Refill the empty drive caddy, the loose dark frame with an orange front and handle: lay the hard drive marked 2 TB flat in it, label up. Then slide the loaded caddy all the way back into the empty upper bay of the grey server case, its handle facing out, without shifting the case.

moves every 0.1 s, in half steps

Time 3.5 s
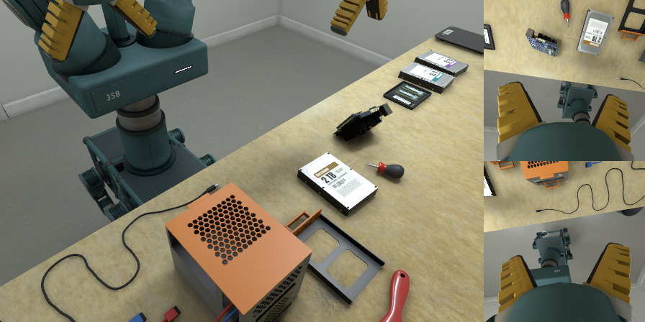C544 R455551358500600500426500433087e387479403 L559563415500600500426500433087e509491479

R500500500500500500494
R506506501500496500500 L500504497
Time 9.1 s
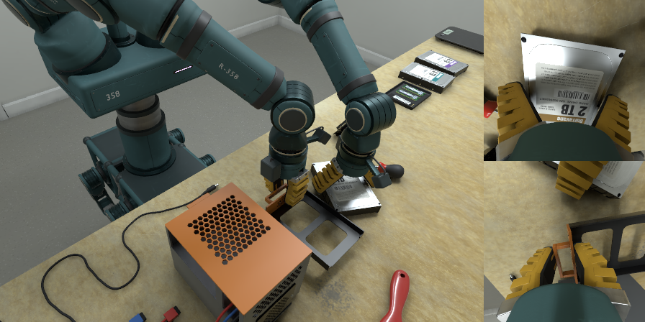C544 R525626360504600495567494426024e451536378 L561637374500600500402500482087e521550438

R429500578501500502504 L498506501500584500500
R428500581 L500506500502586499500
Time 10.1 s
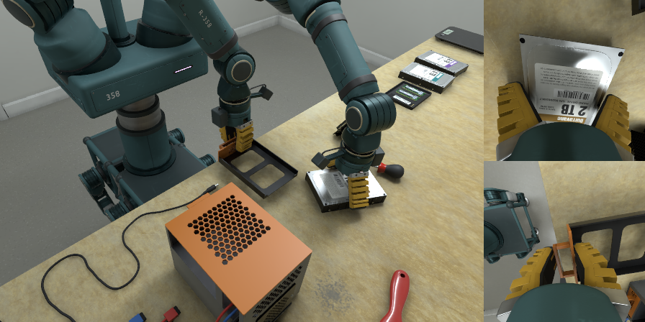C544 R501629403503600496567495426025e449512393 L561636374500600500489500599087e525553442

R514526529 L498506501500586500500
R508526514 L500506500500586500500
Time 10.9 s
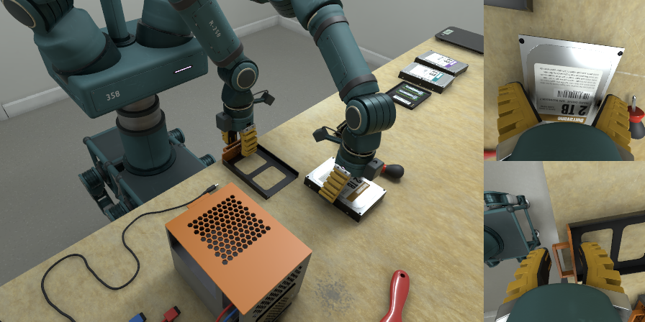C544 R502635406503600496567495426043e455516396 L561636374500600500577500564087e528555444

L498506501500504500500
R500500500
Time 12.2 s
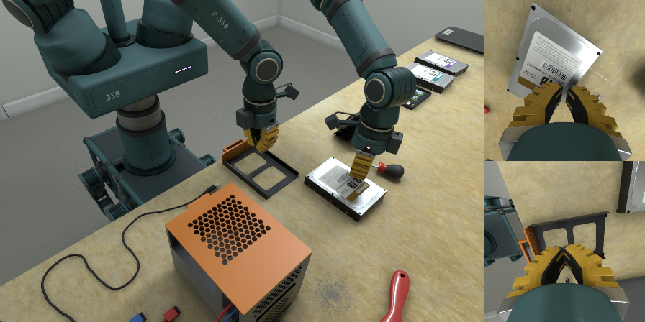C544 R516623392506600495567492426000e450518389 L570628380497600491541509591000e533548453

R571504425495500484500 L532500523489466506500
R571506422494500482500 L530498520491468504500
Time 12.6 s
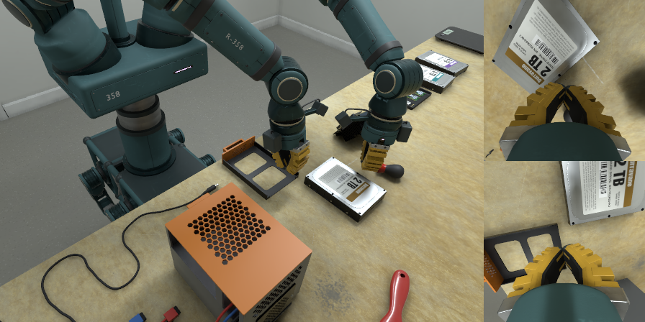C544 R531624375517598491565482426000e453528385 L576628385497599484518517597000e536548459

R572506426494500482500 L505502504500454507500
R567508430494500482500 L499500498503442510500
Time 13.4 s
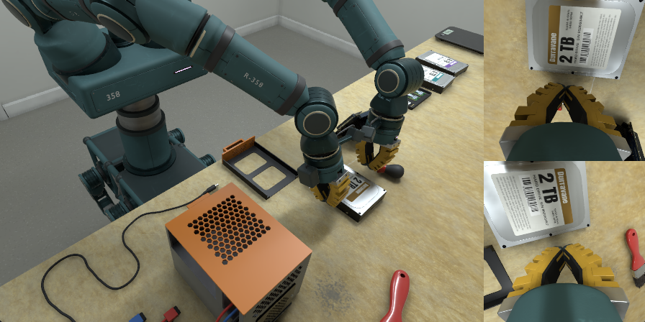C544 R548627359530594487561470427000e459545384 L577628385497598483438512578000e534545457

hold
hold
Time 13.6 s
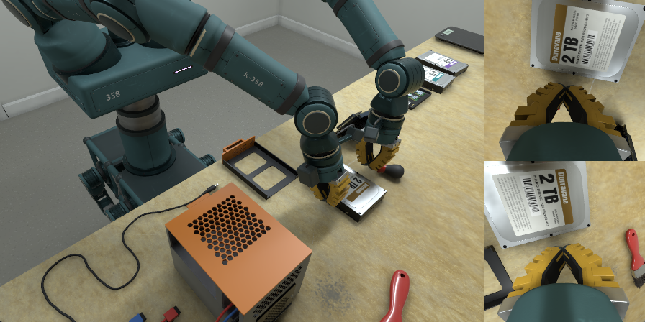C544 R548627359530594486561470427000e459545384 L577628385497599483432510573000e534545456

hold
R501508502 L500508500
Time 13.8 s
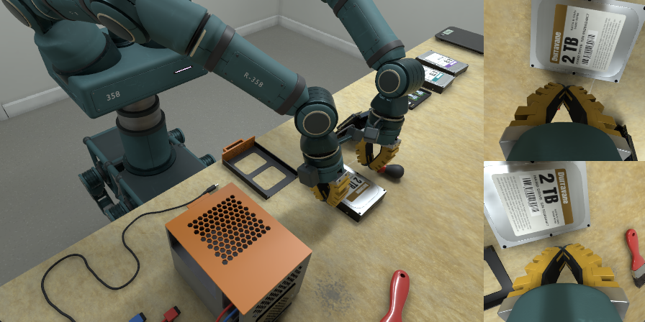C544 R548627359530594486561470427000e459545384 L577628385497599483432510573000e534545456

R503516500 L499516498
R506524501 L496524495
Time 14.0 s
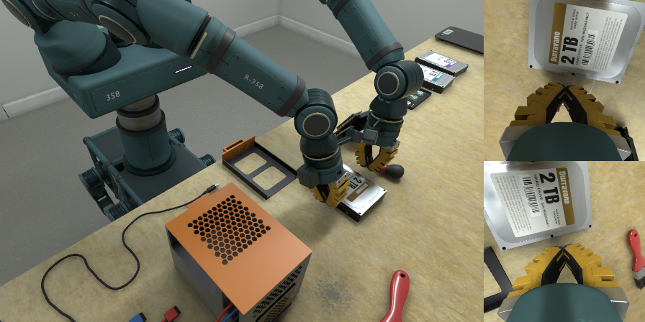C544 R549629359530594486562470427000e460546384 L577630385497599483433510573000e534546456

R508526504 L495526494
R510522510 L491522492
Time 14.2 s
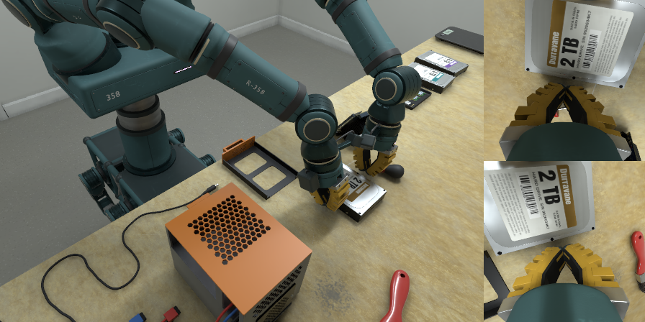C544 R549632359530594486561470427000e461549384 L577632384496599484433510573000e534548455

R513512510 L489510488
R513504510 L486504488
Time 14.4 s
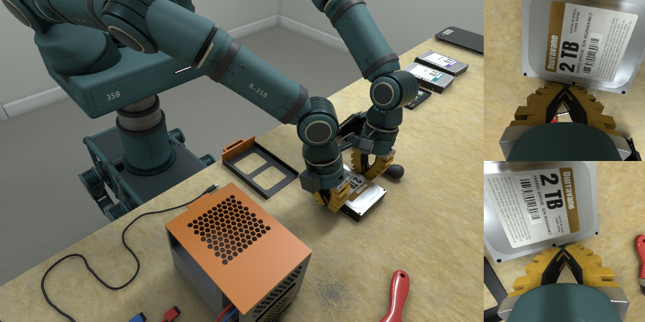C544 R551633360530594486561470427000e462551386 L576634383497599483433510573000e534549454

R512500513 L485502486
R515500516 L482502483
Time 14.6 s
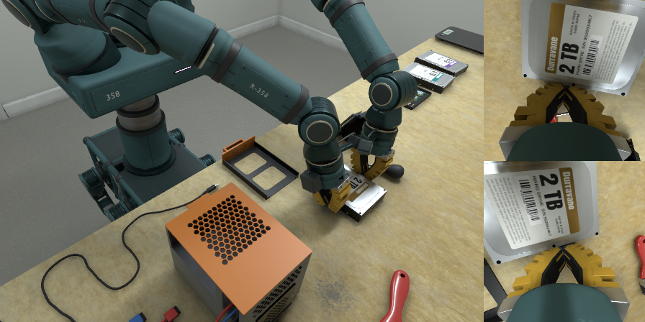C544 R551633360530594486561470427000e462551386 L576634383498599484432510573000e533549454

R519500518 L480502483
hold
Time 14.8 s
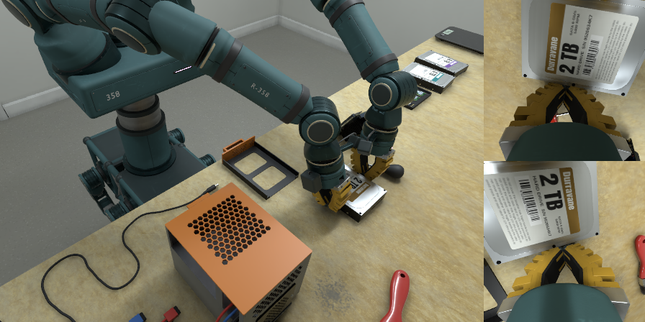C544 R551633360529595486562470427000e463551386 L576634383498599484432510573000e533549453

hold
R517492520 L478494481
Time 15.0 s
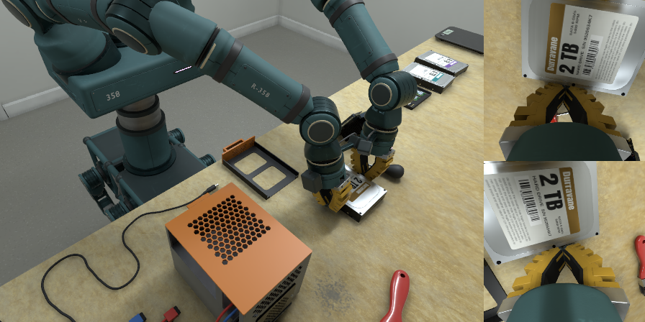C544 R551633360529595486562470427000e463551386 L576634383498599484432510573000e533549453

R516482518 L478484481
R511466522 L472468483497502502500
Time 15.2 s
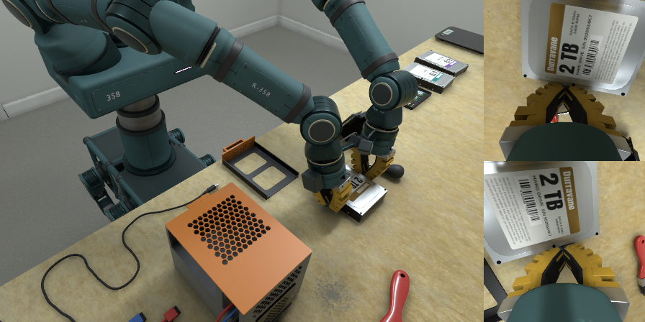C544 R551633360529595485562470427000e462550386 L576633383498599484432510573000e533548454

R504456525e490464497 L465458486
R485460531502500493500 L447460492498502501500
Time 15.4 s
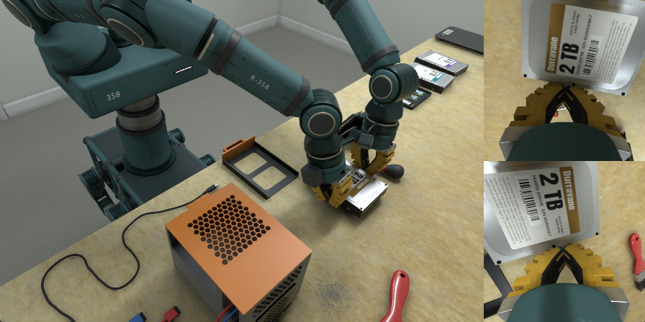C544 R550628361529595485562470428000e461547385 L575629384499599484432511573003e533543455

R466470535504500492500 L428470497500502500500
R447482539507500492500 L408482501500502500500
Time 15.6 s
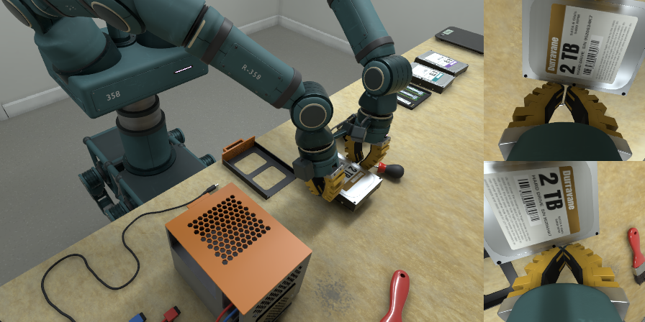C544 R545626362531594485561469427000e457539383 L570626385500599485432511573005e532537456

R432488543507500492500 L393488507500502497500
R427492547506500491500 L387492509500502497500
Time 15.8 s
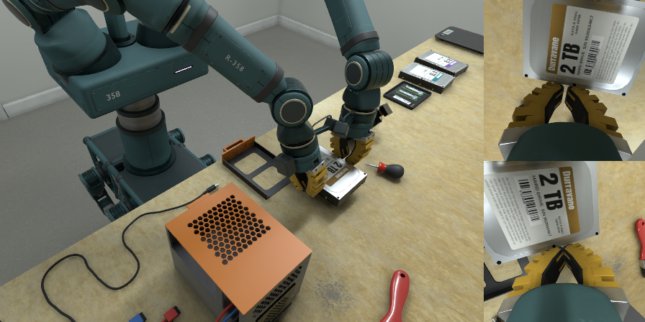C544 R536626364532594487561469427000e452531381 L561625387502599486432512573006e529529457

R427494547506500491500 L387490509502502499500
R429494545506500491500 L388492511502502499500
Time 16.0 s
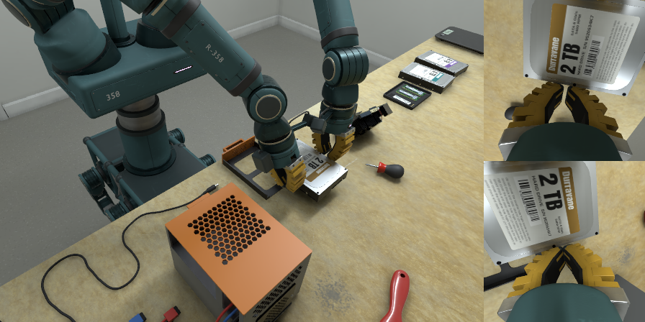C544 R529626366534593487560468426000e448523382 L554624389503599486432512573007e526522457

R431494544506500491500 L390494510500502497500
R438496544506498491500 L399496508500502497500
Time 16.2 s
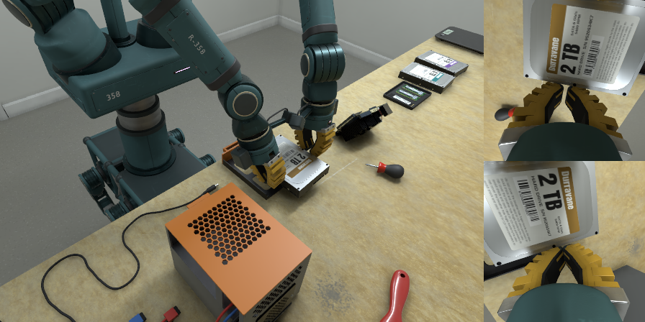C544 R517626370536593488559468426000e445516384 L541624393506599488433513573007e521515456

R454498542 L414498505
R473502538505500494500 L434502499498502501500
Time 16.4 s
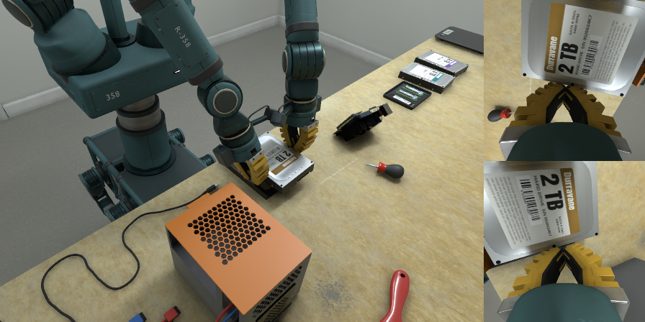C544 R509627372537592489559467426000e445512388 L534624395507599489433513573000e517512455

R493500530 L455504493498502501500
L469502488
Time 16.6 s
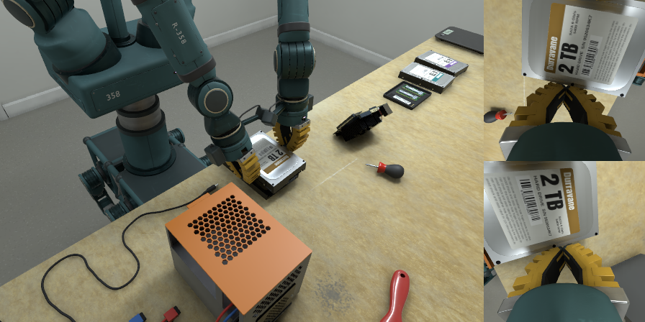C544 R506627373538592489558467425000e446510392 L531624396507599489434513574000e515510454

R516494521
hold
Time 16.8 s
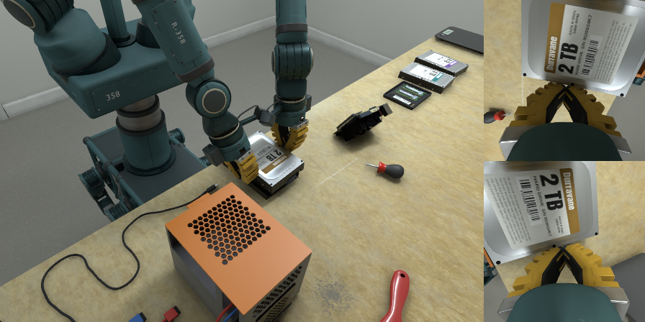C544 R506628374538592489558468425000e447510392 L531625396507599489434513574000e515510454

L481496484
L480498483
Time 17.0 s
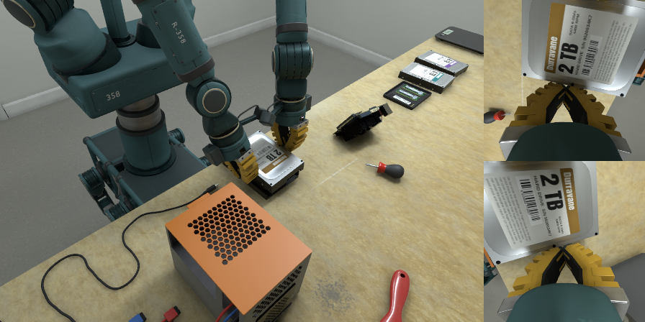C544 R506628374538592489558468425000e447510392 L531625397507599489434513574000e515510454

R519496518502496496500 L478502484497500502500
R516502521 L475508486
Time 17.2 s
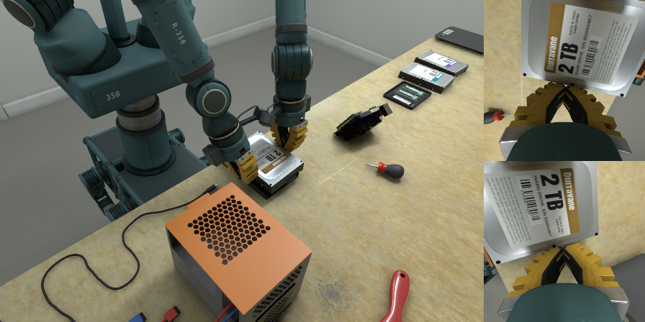C544 R505628374538592490559468426000e447510392 L530625397507599489433513573000e515511453

R514508522 L473512488496498501500
R512508523501496494500 L472512489
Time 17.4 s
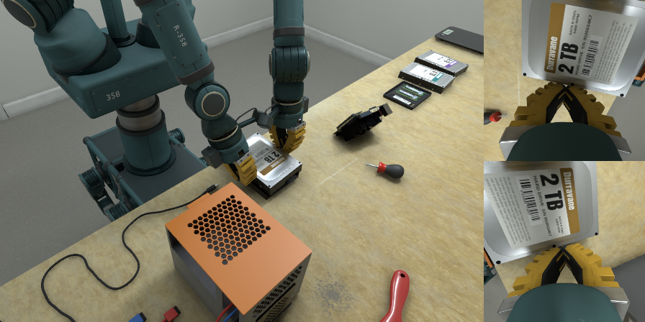C544 R505630374538592490559468426000e448510393 L529627397508599489433513573000e514511452

R511504524 L470508490
R508496524 L469504488495500504500
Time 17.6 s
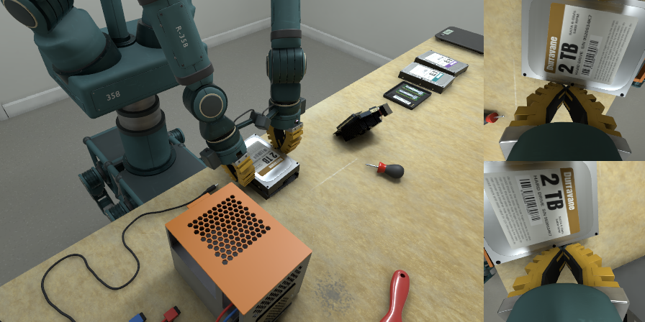C544 R504631375538592489559467427000e451510396 L528628398508599489432513572000e513511451

R510492523500498500500 L472504486493500508500
R514492522498498504500 L475506486493500510500
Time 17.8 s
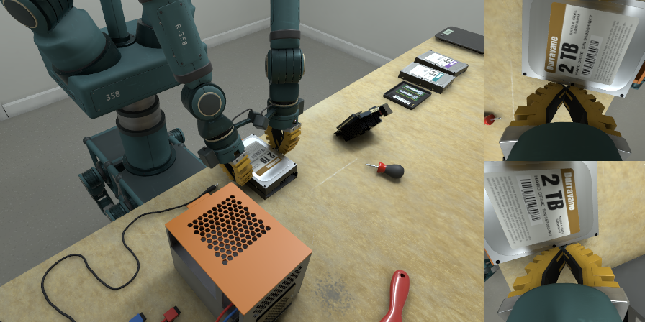C544 R503631375537592489560467427000e451510398 L527628398506599488432513572000e514511452

R520494523496498508500 L479512488491502514500
R521496524496498508500 L482514489489502516500
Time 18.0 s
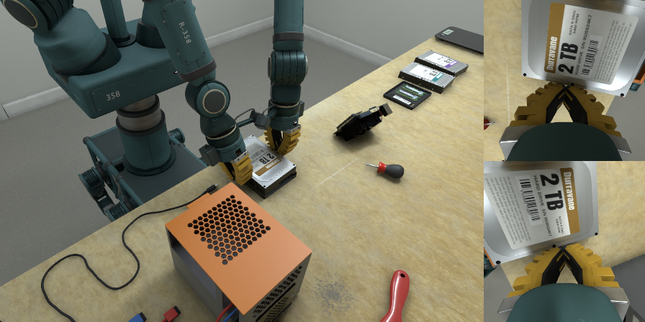C544 R502631375531594486562469428000e451510398 L527631399501599485432511572000e517513454

R521500524496498505500 L482514489490500513500
R518504524 L480512487493500508500
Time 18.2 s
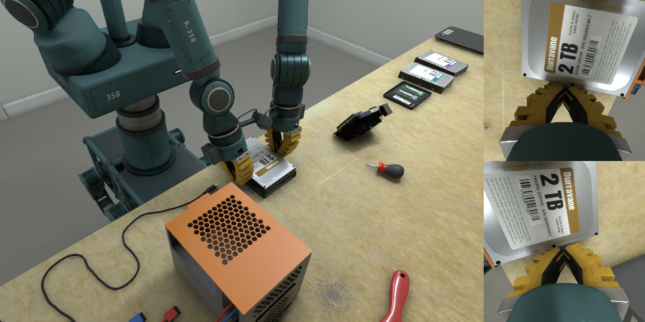C544 R503632376529594484563469429000e452510399 L527632399498599483431511571000e520515456

R517506522502500499500 L479508486
R517504522 L478504484495502504500
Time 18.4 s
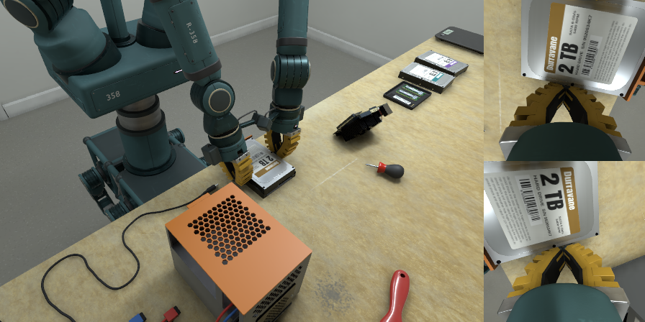C544 R502633376528595484563469428000e454511400 L527633400498598483431511572000e521516456

R518500521
L481502484
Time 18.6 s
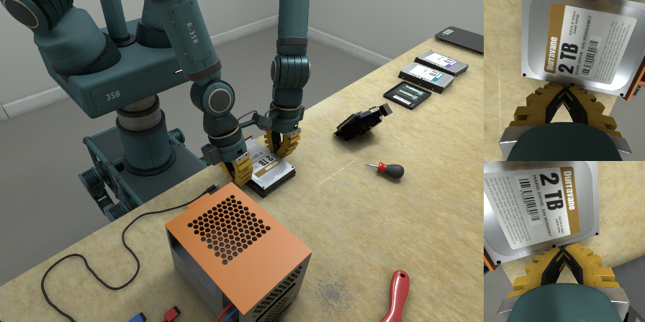C544 R502633376528595484563469428000e454511400 L527633400497598482431511572000e521516456

hold
hold
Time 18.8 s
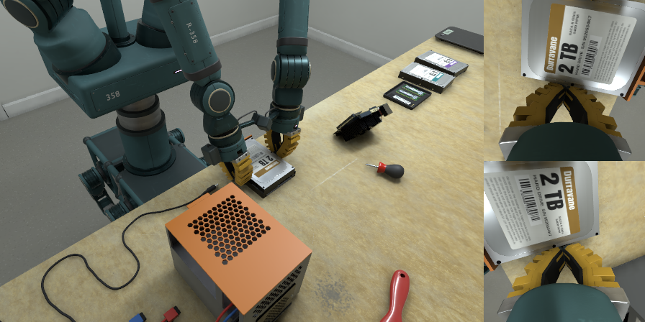C544 R502633376528595484562469428000e454511400 L527633400497598482431511572000e521516456

R515498516 L485500486
R510498513 L488500491
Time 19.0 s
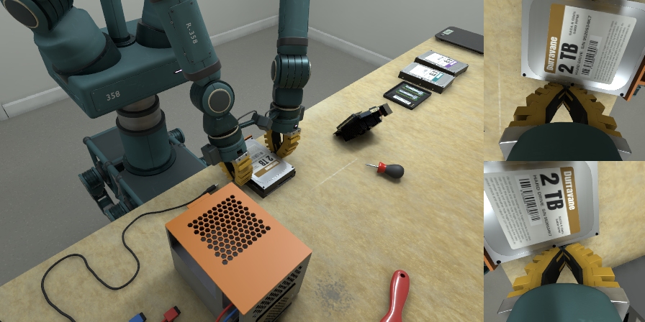C544 R502633376528595484563469428000e454511400 L527633400497598482431511572000e521516456

R502496506502498496500 L497498500
R494494499 L505496506
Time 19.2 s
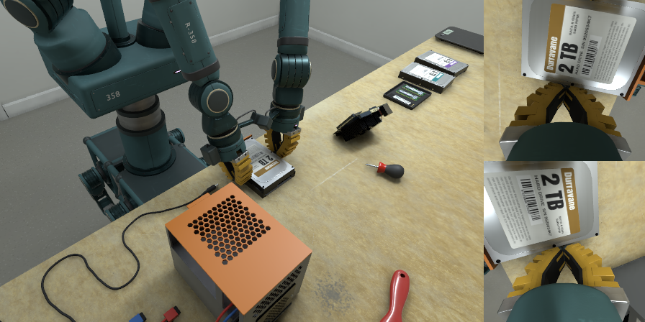C544 R502632376529594485563469429000e454511400 L527633400496598481431511572000e522516457

R485498496505500504500 L508496514503500500500
R476502498506500511500e452508429 L506500521506500498500
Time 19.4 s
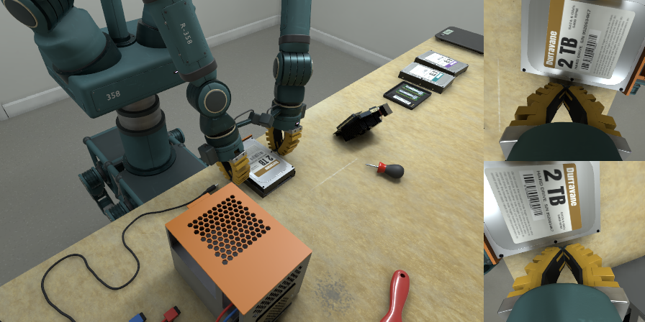C544 R500632376527595487564472428000e451510397 L528633402496598483431510572000e522516458

R476508505509500518500e446520418 L493506520510502497500
R478512517512498523500e455534423 L483510520514504495500
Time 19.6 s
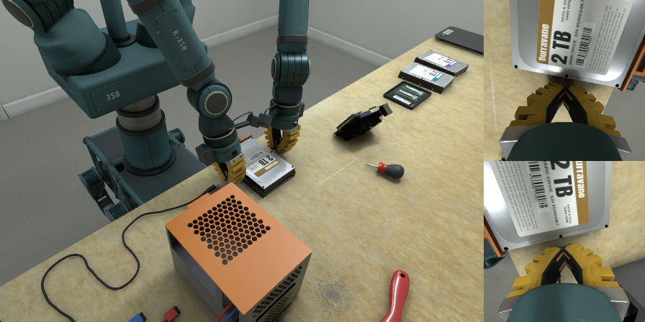C544 R498633377522597489565477428000e446512388 L527633403497599486432509573000e521515457

R480516523516498525500e470536443 L480514520514504495500
R482516523515498524500e487534462 L480514517512504496500
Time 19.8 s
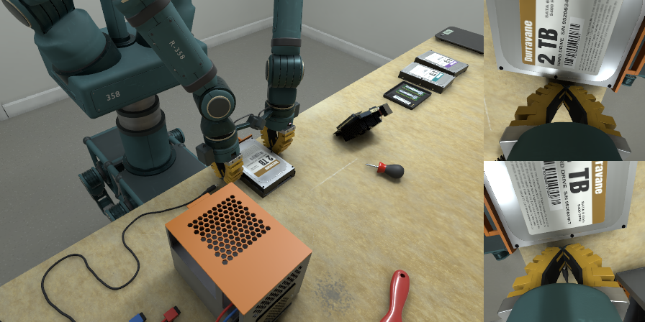C544 R495635380511599496568490427000e442516382 L524635406499600492433506574000e519514454

R490512517510498517500 L486510511510502497500
R497506510506500508500 L491506504
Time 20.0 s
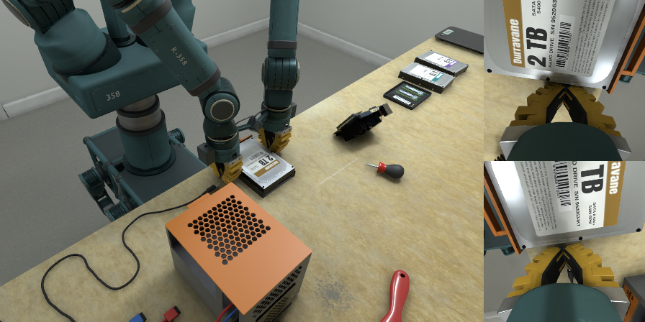C544 R495636381505600499569495427000e442519380 L523636407500600495434504575000e517514452

R498504507502500503500 L494504502
R500502503
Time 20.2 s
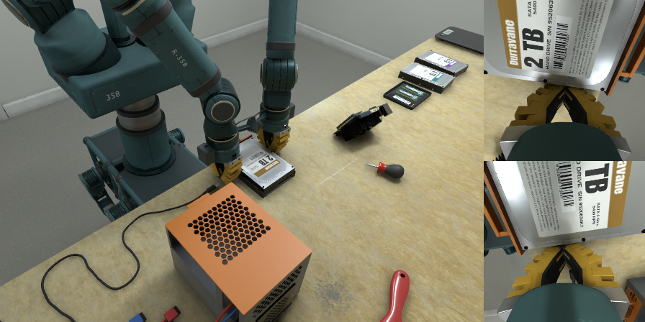C544 R494636382505600499569496427000e442519379 L522636407500600495434504575000e516514451

hold
hold
R504500502 L498500497
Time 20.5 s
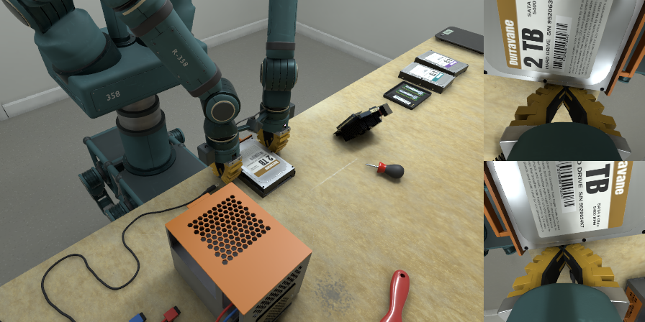C544 R494636382505600499569496427000e442519379 L522636407500600495434504575000e516514451

R506500505 L494500495
R510502510 L490500490
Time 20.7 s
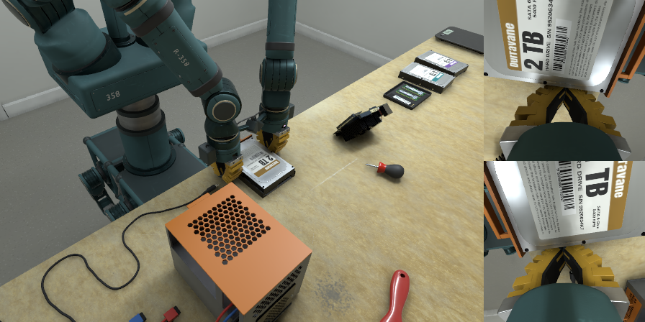C544 R495636382505600499569496427000e442520379 L522636407500600495434504575000e516514451

R514500512 L486500488
R516498515 L485498486500502500500
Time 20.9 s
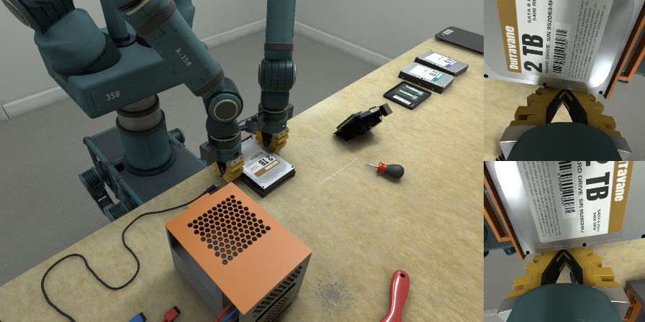C544 R495636383504600499568496427000e443520380 L521636406501600496434504575000e515514450

R520494517 L481494482
R520482517 L481482482
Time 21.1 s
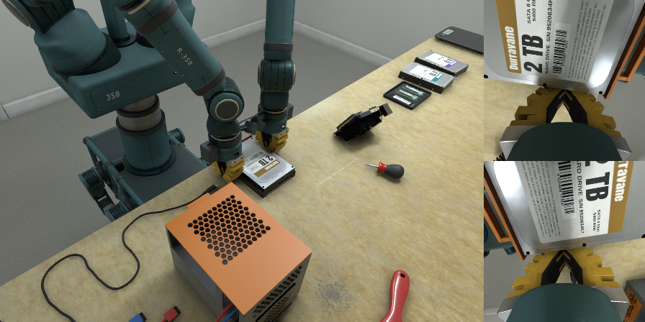C544 R495636383503600499568497427000e443520380 L521636406501600497434503575000e515514450

R518468517 L478470481
R510456513502498496500 L469458475
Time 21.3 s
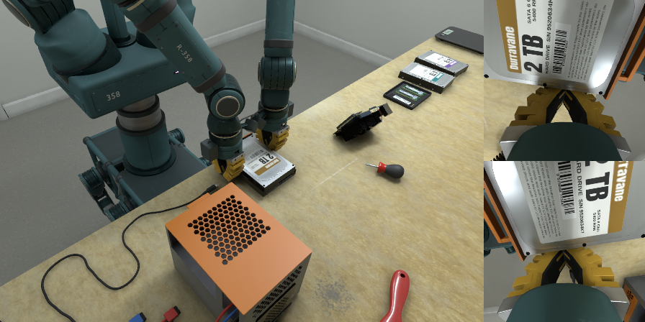C544 R495634383503600498568497427000e442518381 L521634406501600497433503575000e515512451

R498456504 L458458467
R482462489 L440462453
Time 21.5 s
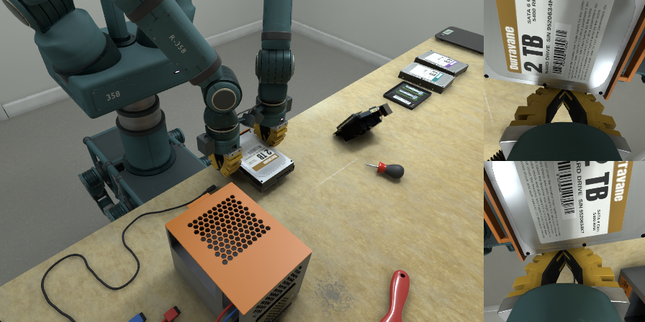C544 R493629381503600498568497426000e439515380 L519629405501600497433503575000e513510452

R464472479 L424472442
R456478471 L414476435
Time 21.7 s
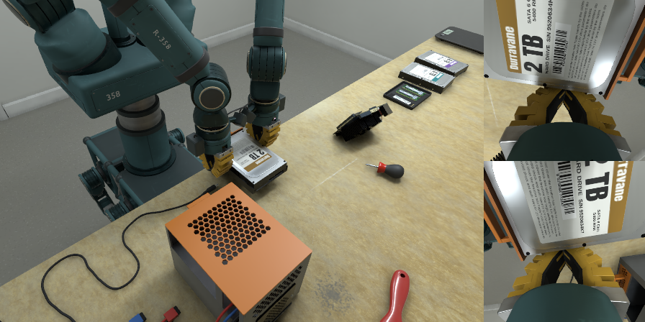C544 R488627377503600498568497427000e433512378 L514627401501600497433503575000e509508450

R452482466 L410480430
R451486461 L411486427
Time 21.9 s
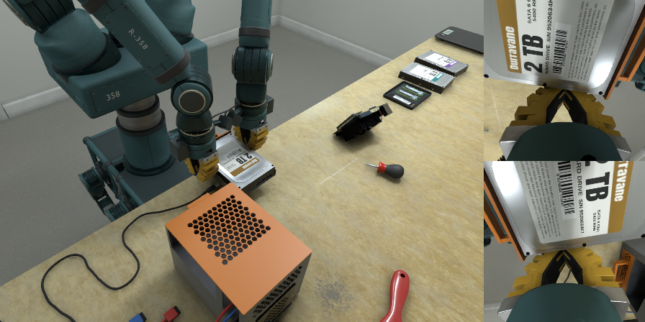C544 R480626372503600499568497426000e427510376 L506625395501600498433503575000e505508446

R454490462 L412490426494502502500
R453492457501496494500 L411492424
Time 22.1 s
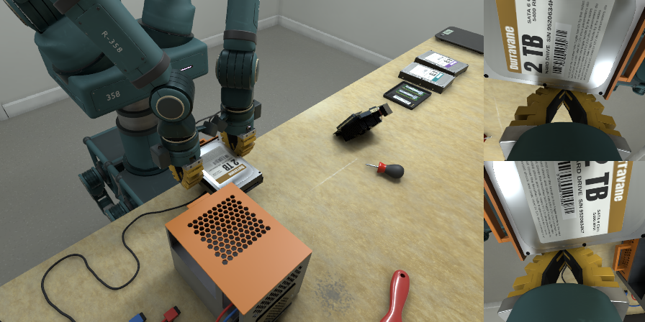C544 R473625366503600499568497426000e421509374 L499625389501600497433503574000e501509442

R453494457 L413492423494502502500
R455496456499496496500 L411492421
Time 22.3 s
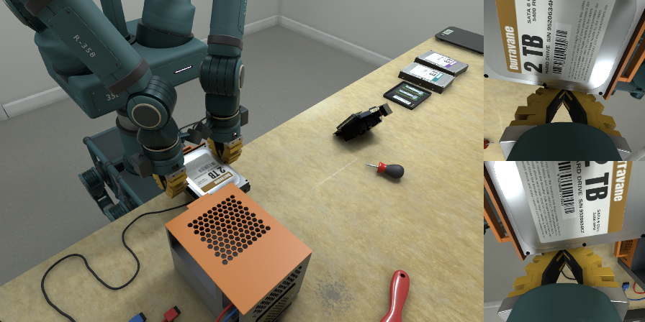C544 R466625359504600498568496427000e415508372 L492625383502600497433503574000e496511438

R458498457 L414492422493500500500
R469498461 L423492427
